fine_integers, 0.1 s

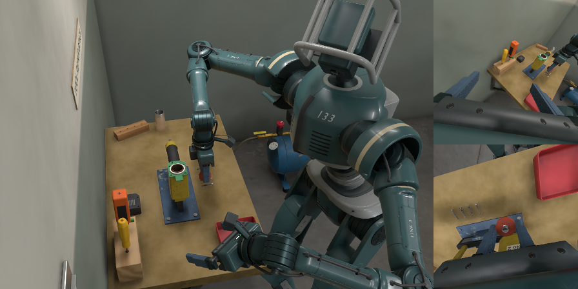R 340 -224 149, -1 0 -100, 26 97 -1, 39. L 517 188 337, 35 -80 -50, -92 -40 1, 110. Base. Camera 808 826 1147, -35 -71 -61, -89 45 -1
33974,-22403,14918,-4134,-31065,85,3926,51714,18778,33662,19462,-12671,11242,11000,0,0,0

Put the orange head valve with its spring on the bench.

32400,-22111,9619,-4127,-31079,52,2930,51681,18780,33683,19459,-12674,11249,11000,-14,4,1
